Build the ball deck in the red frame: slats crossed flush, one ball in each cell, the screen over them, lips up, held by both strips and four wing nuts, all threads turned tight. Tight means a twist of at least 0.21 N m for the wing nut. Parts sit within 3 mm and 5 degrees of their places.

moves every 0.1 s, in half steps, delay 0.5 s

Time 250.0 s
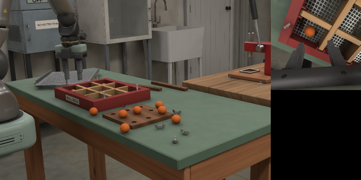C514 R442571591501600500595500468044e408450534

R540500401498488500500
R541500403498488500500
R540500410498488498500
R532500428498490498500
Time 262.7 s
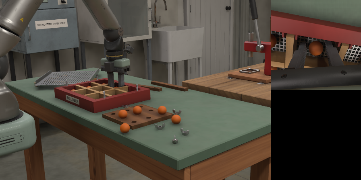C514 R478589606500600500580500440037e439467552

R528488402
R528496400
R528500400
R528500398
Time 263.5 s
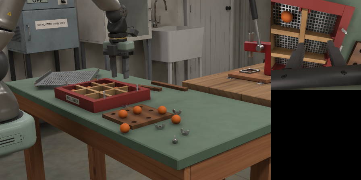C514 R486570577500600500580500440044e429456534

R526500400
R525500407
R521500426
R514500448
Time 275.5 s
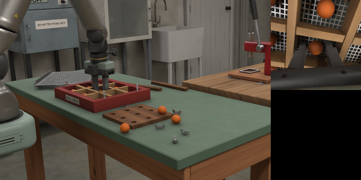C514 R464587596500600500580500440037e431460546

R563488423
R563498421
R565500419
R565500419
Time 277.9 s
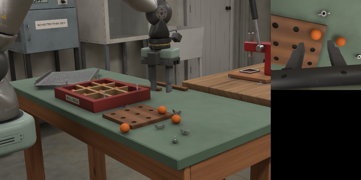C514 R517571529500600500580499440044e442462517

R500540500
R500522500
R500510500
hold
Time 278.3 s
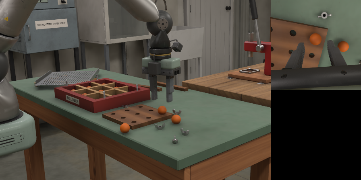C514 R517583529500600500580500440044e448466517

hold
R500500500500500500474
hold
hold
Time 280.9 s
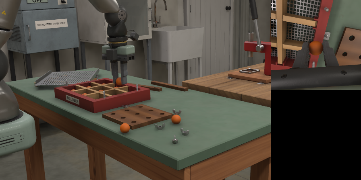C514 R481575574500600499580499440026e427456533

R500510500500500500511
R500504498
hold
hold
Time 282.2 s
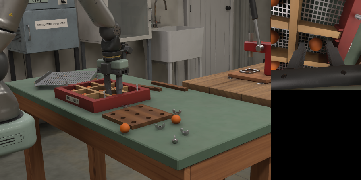C514 R477582577500600500580500440044e428457535

R516500392
R516500392
R516500394
R516500394
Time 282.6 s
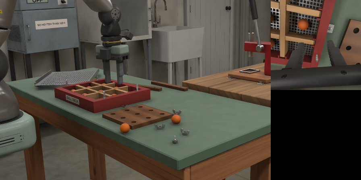C514 R480570562500600500580500440044e420452527

R516500392
R516500392
R516500394
R513500399e511506467
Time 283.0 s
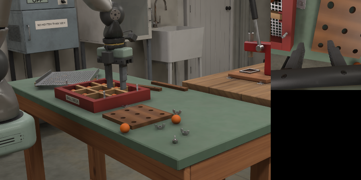C514 R483571538500600500580500440044e417451521

R512500420
R508500443
R504500472
hold
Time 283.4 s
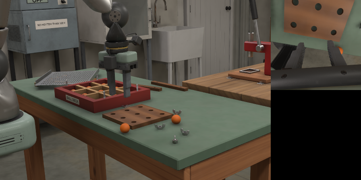C514 R487570512500600500580500440044e419452516

hold
hold
R500520500
R502544502
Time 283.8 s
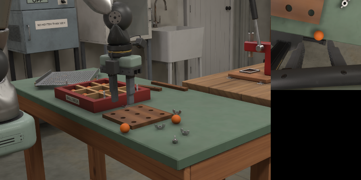C514 R488570499500600500580500440044e421453511

R502566502
R502576500
R500566500
R500546500
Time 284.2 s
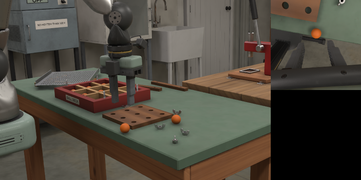C514 R489571498500600500580500440044e422453511

R500524500
R500510500
hold
hold
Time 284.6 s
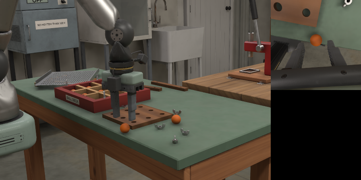C514 R489585499500600500580500440044e432458508

R500500500500500500474
hold
hold
hold
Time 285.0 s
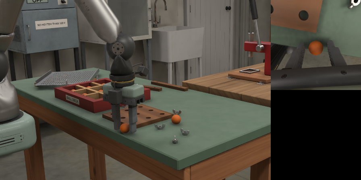C514 R489590499500600500580500440044e435459507

hold
hold
R500478502
R499452504
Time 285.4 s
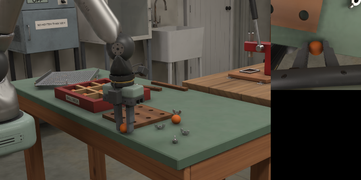C514 R489590499500600500580500440026e435459507

R490432521
R484426542
R475438567
R468456582
R466476591
R465488593
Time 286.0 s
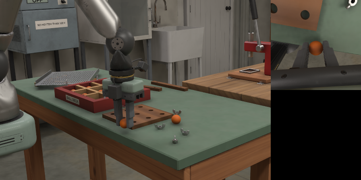C514 R489583499500600500580500440026e428455510

R463496596
R463498596
R463500596
R465500595
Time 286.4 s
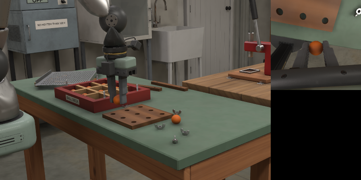C514 R482571518501600499580499440026e415451517

R463502596
R463506596
R467518593
R471536584
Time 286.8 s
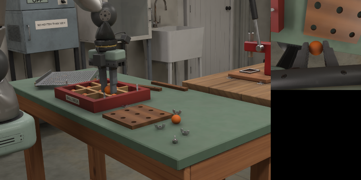C514 R475570536500600499580499440026e410449522

R479560556
R489574527
R498564509
R500544502
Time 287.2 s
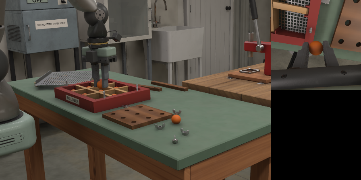C514 R467571557500600499580499440026e411450527

R500524500e525508503
R500512500500500500511
hold
hold
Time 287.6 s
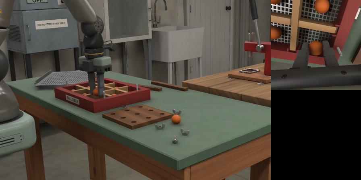C514 R463584567500600500580500440026e423454532

hold
hold
hold
R500478500
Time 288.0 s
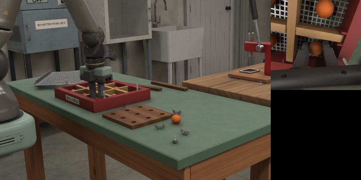C514 R463589567500600500580500440037e427455533

R500452500
R498426500
R505414495500500500507
R531436473
R559470449
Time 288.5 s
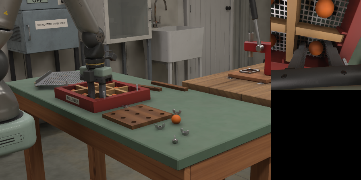C514 R463588567500600500580500440037e425455532

R577490437
R578498434
R578500432
R578500432
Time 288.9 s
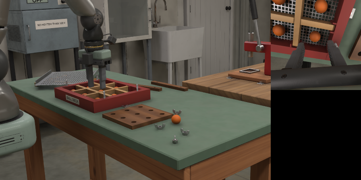C514 R468571563501600500580500440044e413450527

R578500432
R580502432
R578500432
R578500432
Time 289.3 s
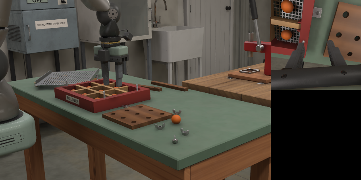C514 R485570549500600500580500440044e420452524

R578500432
R578500432
R576500435
R575500437e546532468
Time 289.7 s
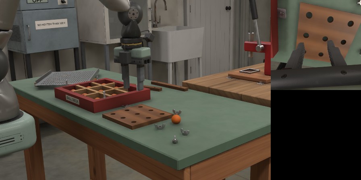C514 R500570536500600500580500440044e430456520

R559500451
R540500465
R519500484
hold
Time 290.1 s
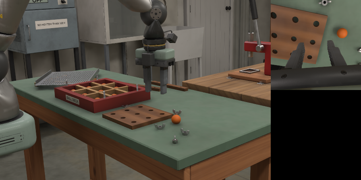C514 R517570521500600500580500440044e441462514

hold
hold
R500520500
R500544500
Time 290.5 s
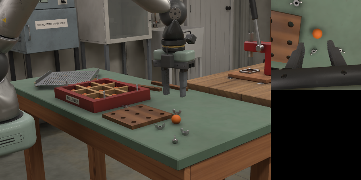C514 R526570513500600500580500440044e448467510

R500568500
R500578500
R500566502
R500544502
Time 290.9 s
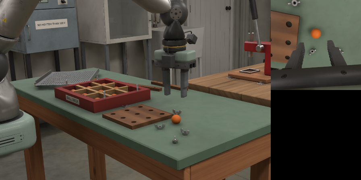C514 R526573513500600500580500440044e448467510

R498524500
R500510500
R500502500
hold
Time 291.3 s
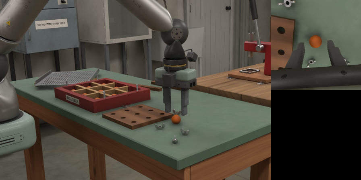C514 R526587513500600500580500440044e455473509

R500500500500500500474
hold
hold
hold
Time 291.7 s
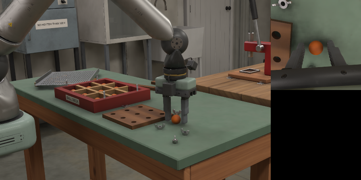C514 R526590513500600500580500440044e456474509

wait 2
R500478500
R497454505
R490434521500500500490
R482426541
R472436561
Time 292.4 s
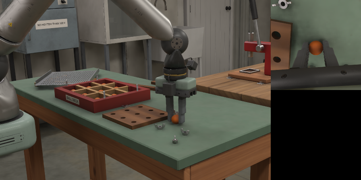C514 R526590513500600500580500440026e456474509

R463456577
R459474588
R458486591
R458496591
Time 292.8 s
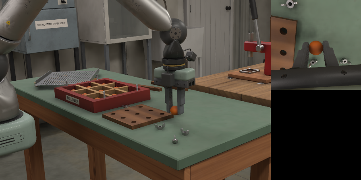C514 R525579516500600500580500440026e449468512

R456500593
R456500593
R458500591
R458500591
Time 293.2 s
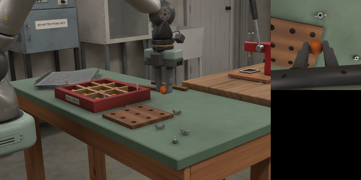C514 R517570533500600500580499440026e441462520

R458500593
R456502593
R458506591
R459518588
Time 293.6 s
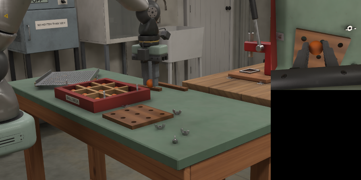C514 R506570556500600499580500440026e438460527

R464536579
R474558552e527524529
R489572525
R498564509
